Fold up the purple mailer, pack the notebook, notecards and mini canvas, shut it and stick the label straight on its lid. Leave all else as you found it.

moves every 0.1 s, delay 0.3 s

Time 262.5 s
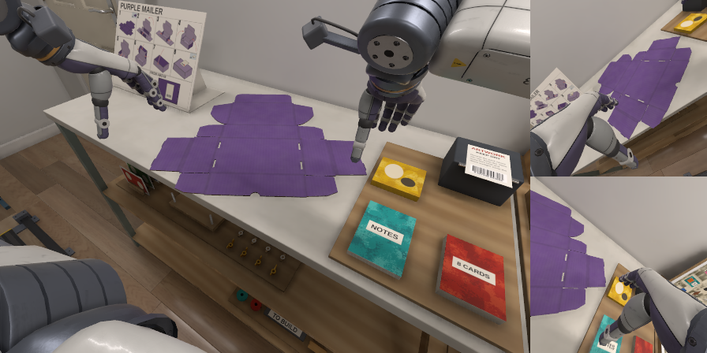C543 R542563341500600500557500582096t515488623i521606624m504606625r487607622l472604602e591521265 L438559352500600500443500418096t515512623i521394624m504394625r487393622l472396602e375568299 E534543

hold
R500499500 L500499500
R500495500e500495500 L500495500e500495500
R500490500e500490500 L500490500e500490500
R500485500e500485500 L500485500e500485499
R500482500e500481500 L500481500e500481500
R500477500e500477500 L500477500e500478501
R500473500e499476499 L500474500e501476503
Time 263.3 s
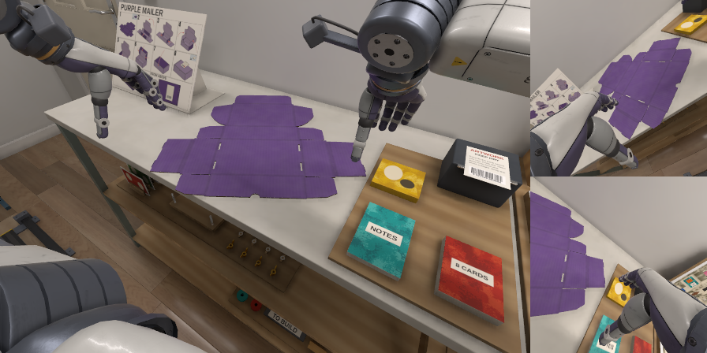C543 R542563341500600500557500582096t515488623i521606624m504606625r487607622l472604602e591521265 L438559352500600500443500418096t515512623i521394624m504394625r487393622l472396602e375568299 E534543

R500475500e499478499 L500476500e501478502
R500478500e500479500 L500478500e500479501
R500478500e500478500 L500478500e500478500
R500479500e500479500 L500479500e500479499
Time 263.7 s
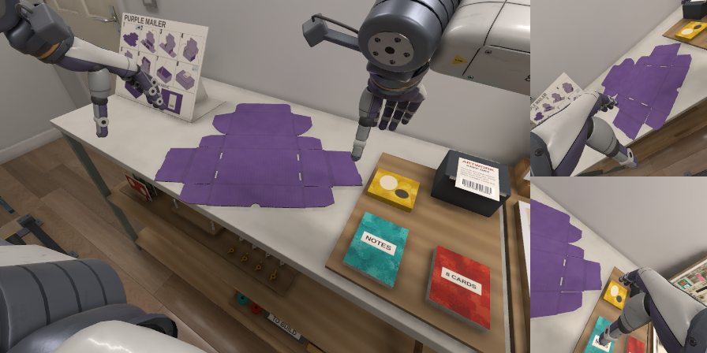C543 R542563341500600500557500582096t515488623i521606624m504606625r487607622l472604602e590519264 L438558352500600500443500418096t515512623i521394624m504394625r487393622l472396602e375566299 E534543

R500479500e500480500 L500479500e500479500
R500480500e500480500 L500480500e500480500
R500481500e500480500 L500480500e500480500
R500481500e500480500 L500481500e500481499
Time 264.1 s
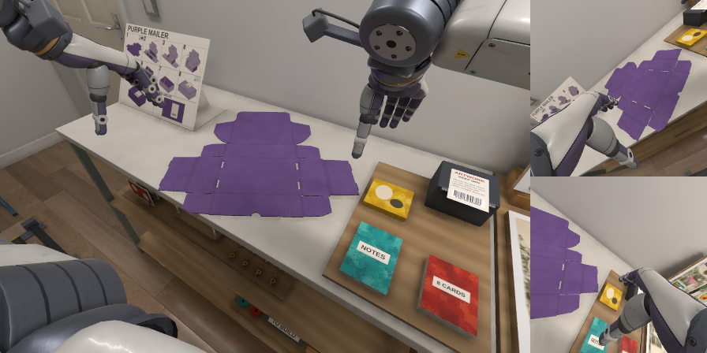C543 R542561341500600500557500582096t515488623i521606624m504606625r487607622l472604602e590520264 L438557352500600500443500418096t515512623i521394624m504394625r487393622l472396602e376567300 E534543

R500480500e501480500 L500480500e500480499
R500479500e500479500 L500479500e500479500
R500480500e500479500 L500479500e500479500
R500479500e500479500 L500479500e500479500
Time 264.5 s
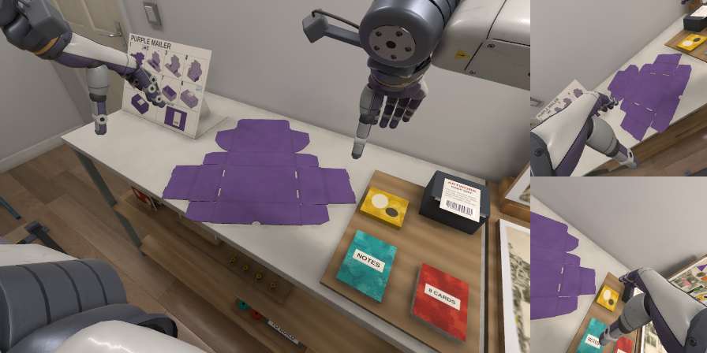C543 R542562341500600500557500582096t515488623i521606624m504606625r487607622l472604602e590520264 L438557352500600500443500418096t515512623i521394624m504394625r487393622l472396602e376567300 E534543

R500478500e500479500 L500479500e500479500
R500479500e500479500 L500479500e500479500
R500480500e500479500 L500480500e500479500
R500480500e500479500 L500480500e500480499
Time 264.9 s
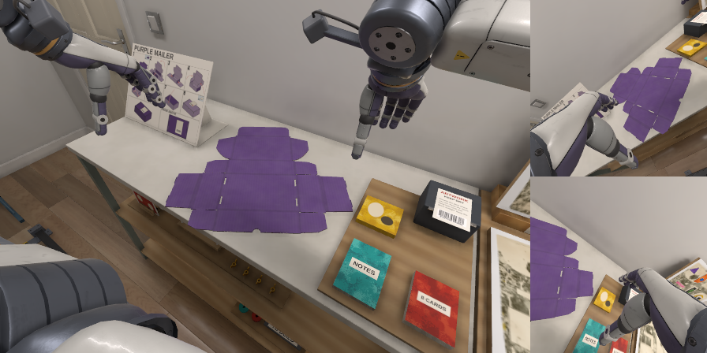C543 R542562341500600500557500582096t515488623i521606624m504606625r487607622l472604602e590520264 L438557352500600500443500418096t515512623i521394624m504394625r487393622l472396602e376567300 E534543

R500479500e500479500 L500479500e500479500
R500478500e500479500 L500478500e500479500
R500479500e500479500 L500479500e500479500
R500480500e500479500 L500480500e500479499
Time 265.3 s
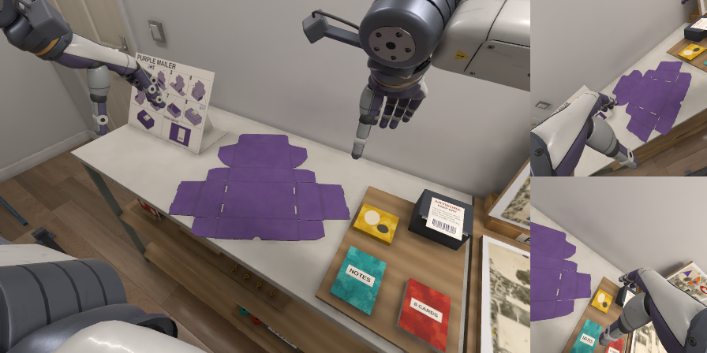C543 R542562341500600500557500582096t515488623i521606624m504606625r487607622l472604602e590519264 L438557352500600500443500418096t515512623i521394624m504394625r487393622l472396602e376566300 E534543

R500480500e500479500 L500480500e500479499
R500482500e501481500 L500483500e499481498
R500486500e501483501 L500486500e499483496
R500492500e501489501 L500491500e499489497
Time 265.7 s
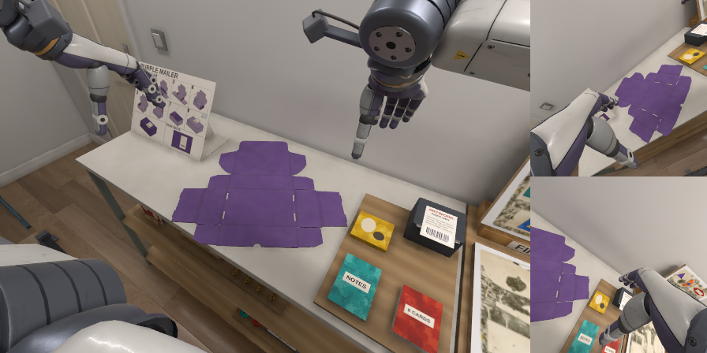C543 R542562341500600500557500582096t515488623i521606624m504606625r487607622l472604602e590520264 L438557352500600500443500418096t515512623i521394624m504394625r487393622l472396602e376567300 E534543

hold
hold
hold
L500499500
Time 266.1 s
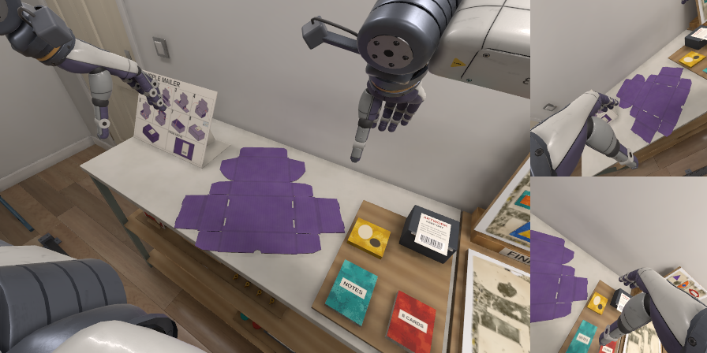C543 R542564341500600500557500582096t515488623i521606624m504606625r487607622l472604602e591521265 L438559352500600500443500418096t515512623i521394624m504394625r487393622l472396602e375568299 E534543

hold
hold
R500499500 B500506500
B500515500
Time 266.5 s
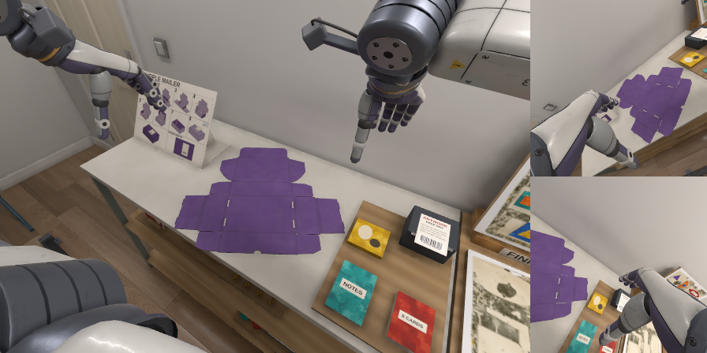C543 R542564341500600500557500582096t515488623i521606624m504606625r487607622l472604602e591521265 L438559352500600500443500418096t515512623i521394624m504394625r487393622l472396602e375568299 E534543

B500527501
B499537502
B499547502
B500554501
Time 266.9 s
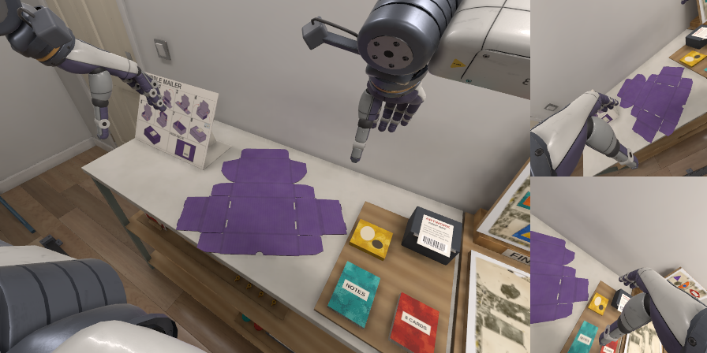C542 R542563341500600500557500582096t515488623i521606624m504606625r487607622l472604602e589521266 L438558352500600500443500418096t515512623i521394624m504394625r487393622l472396602e374568300 E534543

B500561501
B499564502
B499566502
B500568502
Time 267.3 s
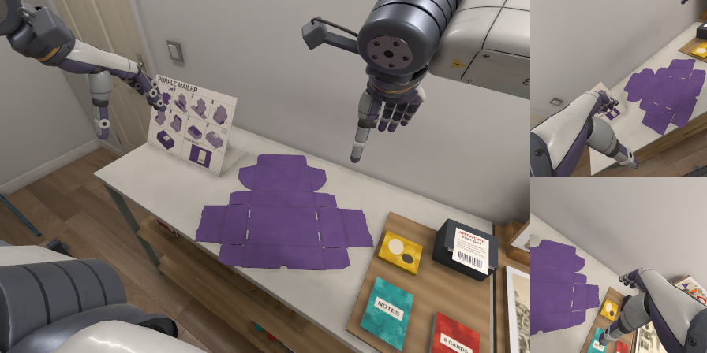C543 R542563341500600500557500582096t515488623i521606624m504606625r487607622l472604602e593521263 L438559352500600500443500418096t515512623i521394624m504394625r487393622l472396602e378568297 E534543

B500566502
B500563502
B500558502
B500551502
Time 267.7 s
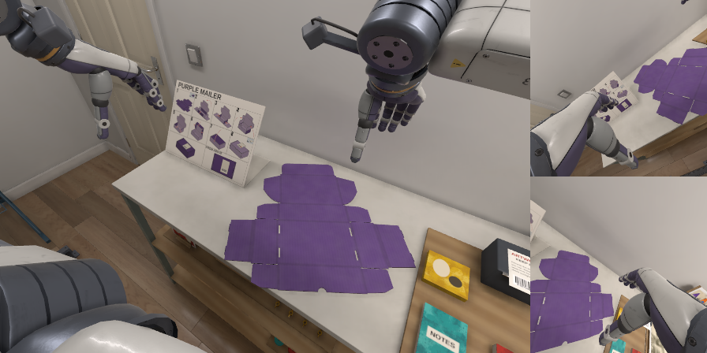C543 R542563341500600500557500582096t515488623i521606624m504606625r487607622l472604602e591521265 L438559352500600500443500418096t515512623i521394624m504394625r487393622l472396602e375568299 E534543

B500542502
B500533501
B500523500
B500511500
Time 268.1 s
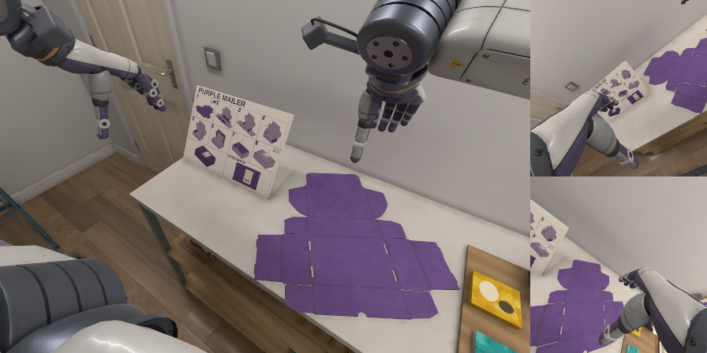C543 R542564341500600500557500582096t515488623i521606624m504606625r487607622l472604602e593521263 L438559352500600500443500418096t515512623i521394624m504394625r487393622l472396602e378568297 E534543

hold
hold
B500500500 E497501
E479505
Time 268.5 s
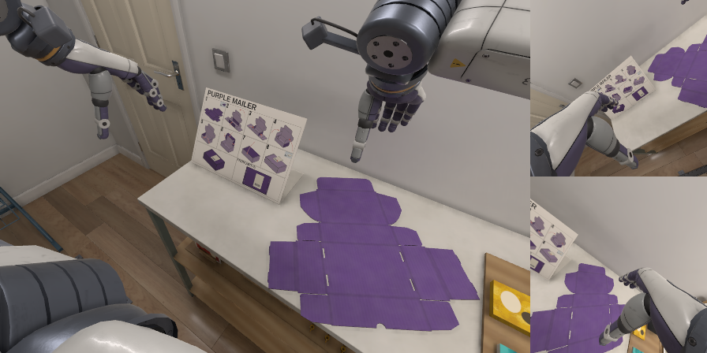C543 R542564341500600500557500582096t515488623i521606624m504606625r487607622l472604602e592521264 L438559352500600500443500418096t515512623i521394624m504394625r487393622l472396602e376568298 E534543

E449511
E415519
E391525
E383527
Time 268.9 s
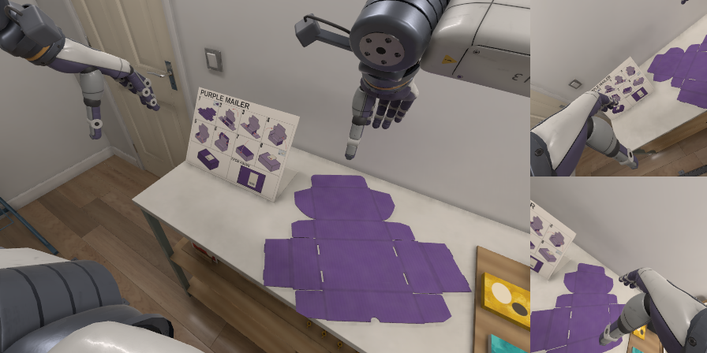C543 R537563343500600500553500585096t515488623i521606624m504606625r487607622l472604602e589521269 L433559349500600500447500415096t515512623i521394624m504394625r487393622l472396602e372568294 E531544

E394524
E424517
hold
hold
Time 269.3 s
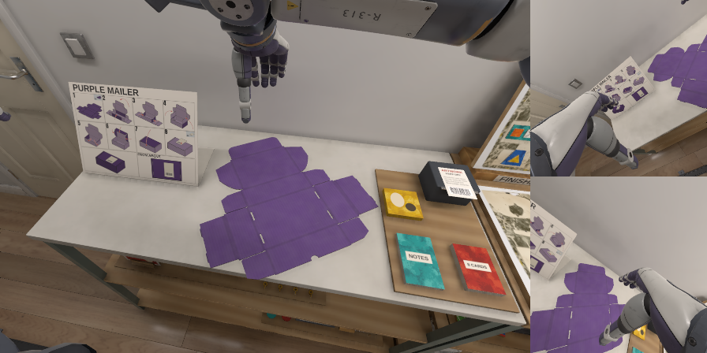C549 R485561351500600500512500599096t515488623i521606624m504606625r487607622l472604602e563519306 L387557312500600500488500401096t515512623i521394624m504394625r487393622l472396602e356566235 E506549

hold
hold
hold
hold
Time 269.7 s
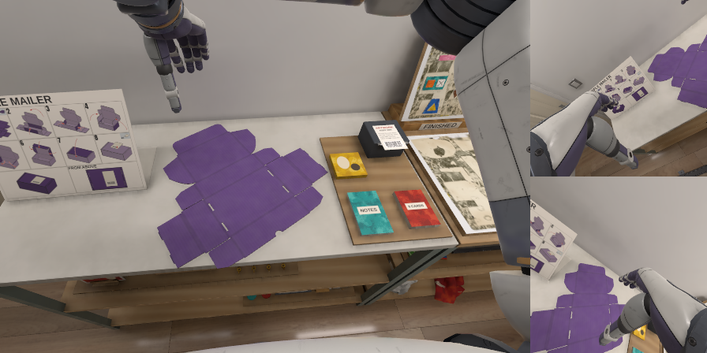C551 R462560347500600500492500600096t515488623i521606624m504606625r487607622l472604602e547518318 L374556289500600500508500400096t515512623i521394624m504394625r487393622l472396602e359565209 E495552

hold
Rt505503501i500503499
Rt534524502i501513494m500508499r500503499
Rt557554489i503522488m500522494r499512496l498504497
Rt554580469i505532477m500535486r497525488l494507495
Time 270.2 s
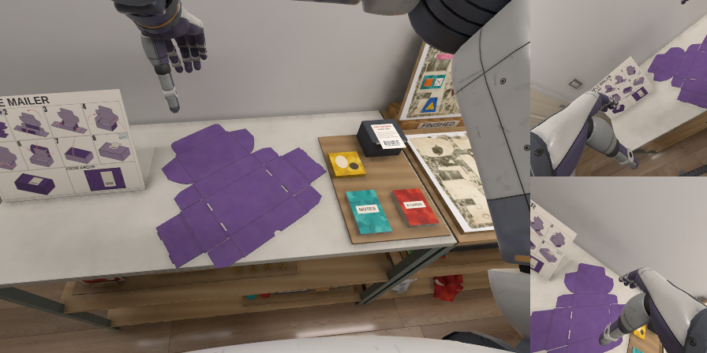C552 R461560346500600500492500600096t515488623i521606624m504606625r487607622l472604602e547518318 L373556289500600500508500400096t515512623i521394624m504394625r487393622l472396602e359565208 E494552

Rt517589453i505526479m500532484r496528483l491513489
Rt486568461i503515486m501522486l490516486
Rm501513489r498510492l493511489
Rt488512493i500503496r499508492l496506493
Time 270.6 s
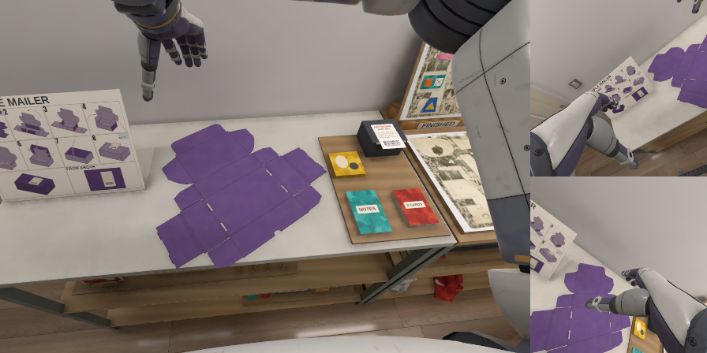C552 R461560346500600500492500600077t572535614i524626614m504628620r486619617l470606601e547518318 L373556289500600500508500400096t515512623i521394624m504394625r487393622l472396602e359565208 E494552

Rt492505498m500504496r499507493l499503496
Rl499505494
R497502498499500502500
R493504496496501505500l499504495
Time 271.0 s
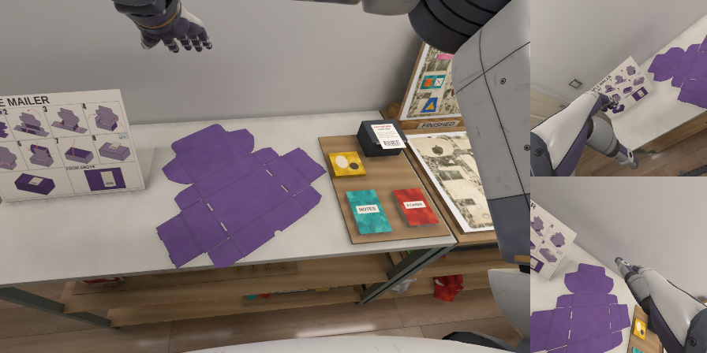C552 R461560346500600500492500600029t560602576i526639603m505652604r483640602l461618591e547518318 L373556289500600500508500400096t515512623i521394624m504394625r487393622l472396602e359565208 E494552

R489506493493501508500
R484508491491502511500t501500500
R479509487488503515500e500512505
R475509484484505518500e500514505
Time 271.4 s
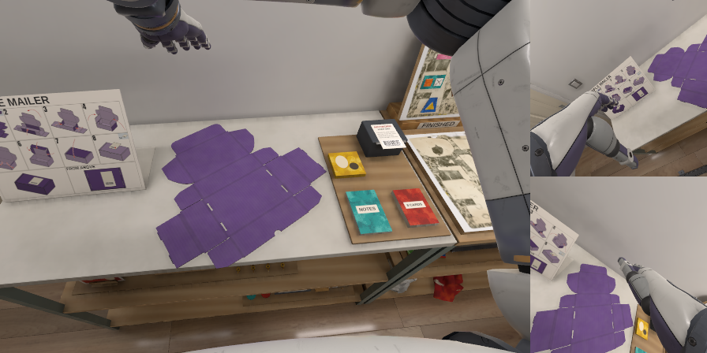C552 R459561346497600498492502600027t556604574i526639602m505653602r482645597l461621588e547519319 L373556289500600500508500400096t515512623i521394624m504394625r487393622l472396602e359565208 E494552

R472506481480506521500e501520507
R469504479476508523500t498501500e500526508
R467500477472510525500e501529508
R466495477468512527500e502531507
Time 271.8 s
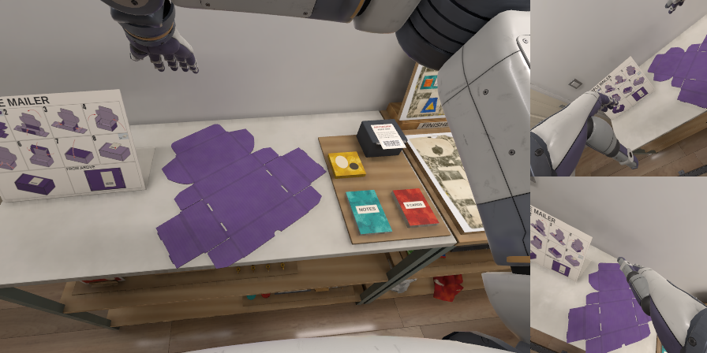C552 R450565340476595482494517598028t557603574i526639602m505653602r482645597l461621588e546524321 L373556289500600500508500400096t515512623i521394624m504394625r487393622l472396602e359565208 E494552

R467487479463514529500t500499500e501536507
R469480483458516529500t501499500e502540506
R472473490452518529500t501500500e502541504
R478466498446519529500e502544502
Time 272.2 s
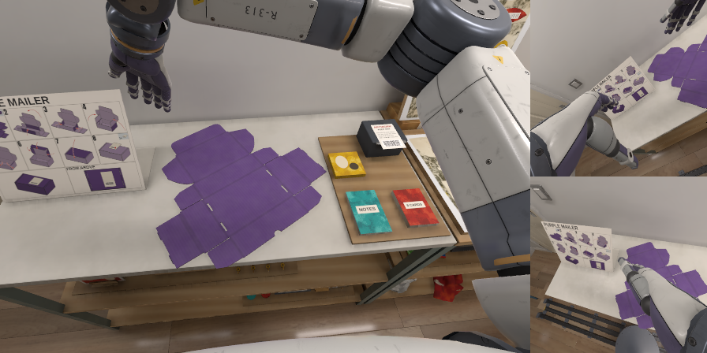C552 R435564329442568455495552585027t555604574i526639602m505653602r482645597l461621588e546536324 L373556289500600500508500400096t515512623i521394624m504394625r487393622l472396602e359565208 E494552

R486462508441518528500e504549499
R497460517438514527500t499500500e504549497
R509462523439510527500e506550494
R520467529442506526500e508550491
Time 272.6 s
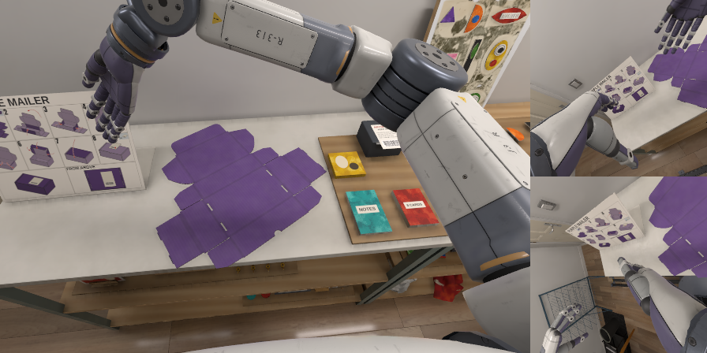C552 R422550325413501451480590538028t556604574i526639602m505653602r482645597l461621588e547552326 L373556289500600500508500400096t515512623i521394624m504394625r487393622l472396602e359565208 E494552

R528473533448503525500e508547488
R534480539450501524500e508546486
R539489545451501523500e508544484
R544499552450501523500e509544481
